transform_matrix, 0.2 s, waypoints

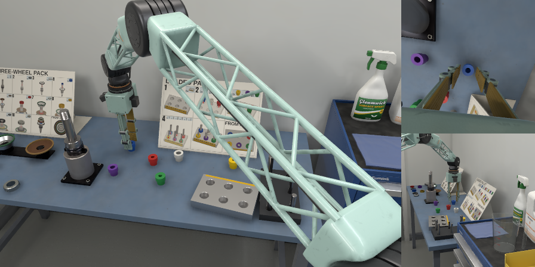R 711 -791 51, -1 0 -100, 0 -100 0, 52. Base. Camera 216 220 816, 16 -81 -56, -98 -17 -2
matrix: 1.000 0.002 -0.010 0.711 0.002 -1.000 0.001 -0.791 -0.010 -0.001 -1.000 0.051; gripper: 0.052
base: 0.000 0.000 0.000

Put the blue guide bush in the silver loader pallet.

matrix: 1.000 0.002 -0.007 0.711 0.002 -1.000 -0.003 -0.791 -0.007 0.003 -1.000 0.048; gripper: 0.029
